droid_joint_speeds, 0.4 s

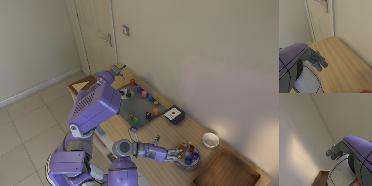R joints 110 52 -47 136 -126 97 -48, 468 -122 517, 60 63 -49, 74 -67 4, 96, tips 15 -12 123, 21 106 124, 4 106 125, -13 107 122. L joints -6 56 58 67 21 -66 84, 185 841 137, 37 23 -90, 53 -85 0, 71, tips 15 -4 124, 23 -90 125, 6 -90 125, -10 -40 66. Torso joints 477. Base. Camera 345 -625 1324, 0 72 -69, 100 -2 -2

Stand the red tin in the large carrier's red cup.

[-0.02, 0.03, 0.01, 0.00, 0.00, -0.03, -0.01, 0.00, 0.000, 0.000, 0.000, 0.000, 0.000, 0.000, 0.000, 0.000, 0.000, 0.000, 0.000, 0.000, -0.01, -0.01, 0.01, 0.04, -0.01, -0.02, 0.01, 0.25, 0.000, 0.000, 0.000, 0.000, 0.000, 0.000, 0.000, 0.000, 0.000, 0.000, 0.000, 0.000, 0.000, -0.069, 0.092, -0.286]
